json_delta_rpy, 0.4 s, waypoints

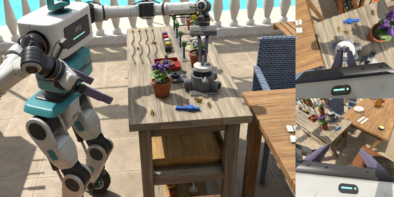R 457 -401 342, 39 64 -66, 81 -58 -9, 128. L 639 302 158, 11 -40 -91, -97 -25 -1, 17. Base. Camera 1027 -1328 932, -34 79 -51, 93 36 -5

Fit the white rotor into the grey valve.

{"right": {"position": {"x": -0.6, "y": 0.3, "z": 0.4}}, "left": {"position": {"x": -0.8, "y": 0.9, "z": -17.8}, "rotation": {"roll": 0.0, "pitch": 0.1, "yaw": 0.0}, "grip": 0.00}, "base": {"forward": 0.1, "left": 0.0, "turn_left": 0.0}}
